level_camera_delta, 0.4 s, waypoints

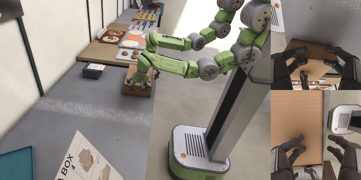R 131 602 1005, 3 100 0, 99 -3 -12, 63, tips 19 -38 143, 18 41 142, -18 40 143, -18 -37 142. L 52 618 883, -10 94 33, -99 -6 -13, 41, tips 19 29 131, 18 -29 131, -18 -29 130, -18 29 130. Base. Camera 697, 4 58 81, 100 -7 0

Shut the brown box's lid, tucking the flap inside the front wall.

R500504500499500498504t500497501i500500500m500500500r500495500 L501504500499500501499t500499500i500500500m500492504r500499500 B500500500
